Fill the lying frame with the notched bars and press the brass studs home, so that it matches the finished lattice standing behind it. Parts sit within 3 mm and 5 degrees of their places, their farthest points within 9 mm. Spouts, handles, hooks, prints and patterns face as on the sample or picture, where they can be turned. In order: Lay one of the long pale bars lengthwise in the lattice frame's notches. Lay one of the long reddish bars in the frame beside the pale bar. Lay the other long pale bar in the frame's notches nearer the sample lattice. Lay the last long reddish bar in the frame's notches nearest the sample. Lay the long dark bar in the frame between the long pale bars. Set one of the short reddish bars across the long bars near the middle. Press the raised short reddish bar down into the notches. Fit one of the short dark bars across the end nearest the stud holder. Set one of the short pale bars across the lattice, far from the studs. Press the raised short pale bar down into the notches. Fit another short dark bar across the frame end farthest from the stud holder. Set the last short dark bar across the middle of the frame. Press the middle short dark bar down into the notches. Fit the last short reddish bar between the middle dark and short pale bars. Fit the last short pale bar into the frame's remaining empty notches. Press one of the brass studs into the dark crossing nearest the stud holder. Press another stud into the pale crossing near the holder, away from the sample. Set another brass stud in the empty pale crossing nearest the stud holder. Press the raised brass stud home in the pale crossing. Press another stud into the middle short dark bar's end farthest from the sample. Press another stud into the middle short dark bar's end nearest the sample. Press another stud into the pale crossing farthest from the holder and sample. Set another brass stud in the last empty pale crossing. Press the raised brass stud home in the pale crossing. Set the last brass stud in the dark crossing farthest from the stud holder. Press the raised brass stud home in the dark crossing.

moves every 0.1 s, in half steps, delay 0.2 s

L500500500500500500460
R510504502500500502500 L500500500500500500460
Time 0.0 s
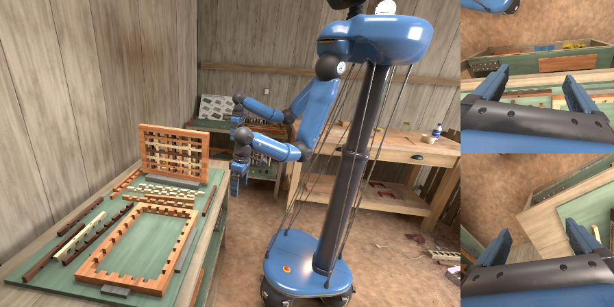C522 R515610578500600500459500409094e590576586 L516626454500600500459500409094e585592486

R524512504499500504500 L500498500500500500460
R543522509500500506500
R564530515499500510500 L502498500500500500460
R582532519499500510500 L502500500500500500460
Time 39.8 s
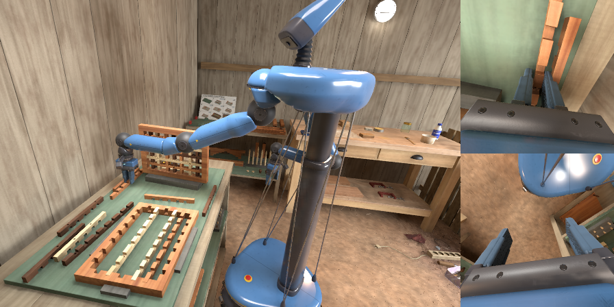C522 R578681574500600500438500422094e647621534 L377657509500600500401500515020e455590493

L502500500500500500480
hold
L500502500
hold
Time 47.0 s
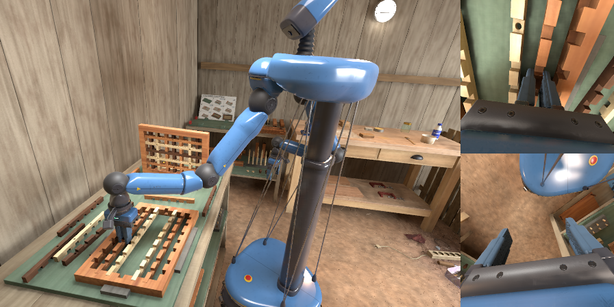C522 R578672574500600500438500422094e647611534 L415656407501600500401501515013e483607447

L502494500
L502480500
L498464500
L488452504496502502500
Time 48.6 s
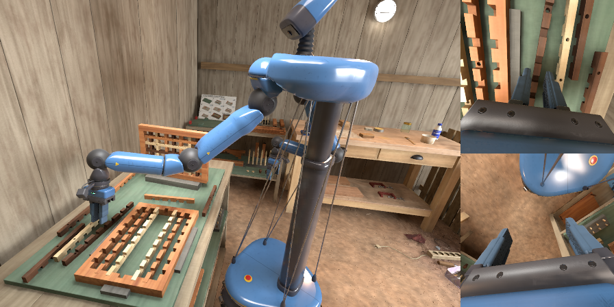C522 R578671574500600500438500422094e647611534 L387645419495598480403500525024e466595455

L498530494
L498536496
L500536498
L500534500
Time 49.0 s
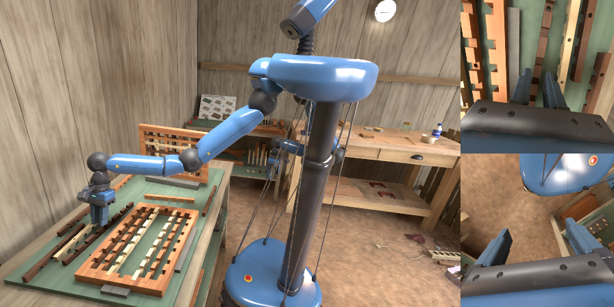C522 R578671574500600500438500422094e647611534 L387649418495598480403500525024e466595454

L500528500
L500514500
hold
L500500500
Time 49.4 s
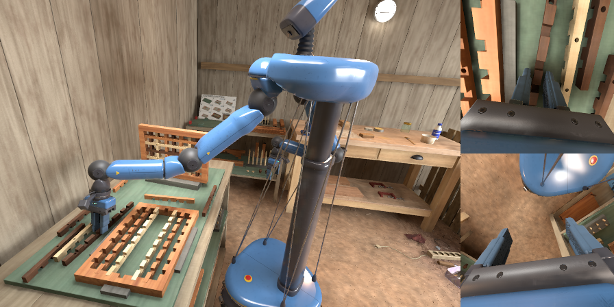C522 R578671574500600500438500422094e647611534 L387656418495598480403500525024e466594454

L500500500500500500476
L500500500
hold
hold
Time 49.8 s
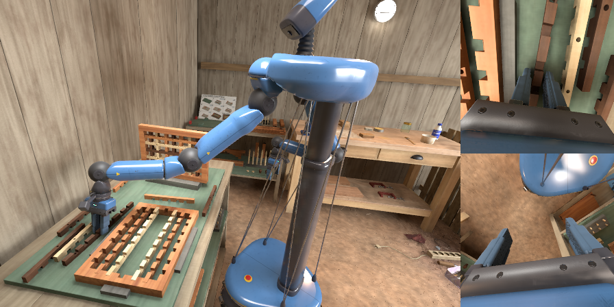C522 R578671574500600500438500422094e647611534 L387657418495598480403500525024e466594454

hold
hold
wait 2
L500482500
L502464500
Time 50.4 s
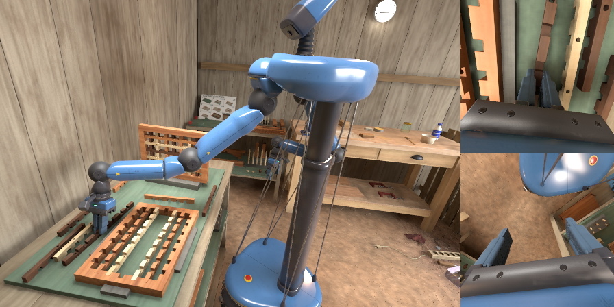C522 R578671574500600500438500422094e647611534 L387657418495598480403500525013e466594454

L508448498500498500500
L518442496
L544452488500496500500
L572466480
